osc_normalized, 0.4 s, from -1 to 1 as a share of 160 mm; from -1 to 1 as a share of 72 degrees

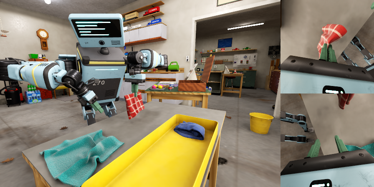R 452 -159 90, -7 54 -84, 98 17 4, 50. L 506 42 156, -4 -3 -100, -84 -54 5, 4. Base. Camera 1165 -348 302, -83 54 -18, 55 84 -2

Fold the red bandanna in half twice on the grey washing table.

[0.000, 0.000, 0.000, 0.000, 0.000, 0.000, 0.10, 0.141, 0.078, 0.005, 0.041, -0.075, -0.036, 0.94, 0.000, 0.000, 0.000]
